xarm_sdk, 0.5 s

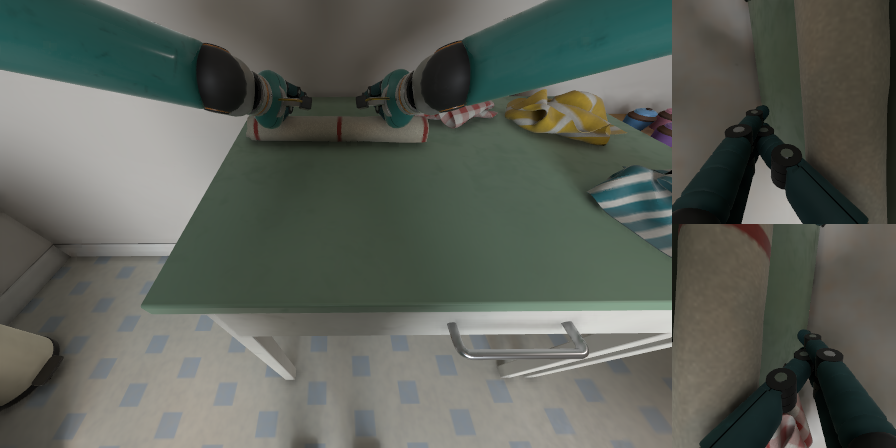R 699 -81 836, 83 27 -49, 47 16 87, 0, tips 0 30 138, 12 24 157, -12 25 157. L 700 86 835, 83 -27 -48, -46 16 -87, 0, tips 0 -30 138, 12 -25 158, -12 -24 157. Base. Head 0 49. Camera 185 0 1042, 66 0 -75, 0 -100 0
right.set_servo_cartesian([699.5, -81.3, 835.6, 119.5, 0.2, 108.3])
right.set_gripper_position(0)
right.move_thumb(0.0, 30.5, 137.7)
right.move_index(11.5, 23.9, 157.3)
right.move_middle(-11.5, 24.8, 157.5)
left.set_servo_cartesian([699.9, 86.0, 835.3, -119.0, 0.6, -108.3])
left.set_gripper_position(0)
left.move_thumb(0.0, -30.4, 137.7)
left.move_index(11.5, -25.4, 157.5)
left.move_middle(-11.5, -23.8, 157.3)
base.move(0.0, 0.0, 0.0)
head.move(-0.1, 48.8)

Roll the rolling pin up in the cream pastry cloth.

right.set_servo_cartesian([732.6, -80.6, 832.3, 119.0, 0.3, 108.3])
right.move_thumb(0.0, 59.2, 104.2)
right.move_index(11.5, 14.3, 156.3)
right.move_middle(-11.5, 14.1, 156.3)
left.set_servo_cartesian([732.6, 87.0, 833.1, -118.6, 0.6, -108.3])
left.move_thumb(0.0, -60.6, 103.6)
left.move_index(11.5, -13.1, 155.9)
left.move_middle(-11.5, -8.5, 154.9)
base.move(0.1, 0.0, 0.0)
head.move(-0.3, 48.7)
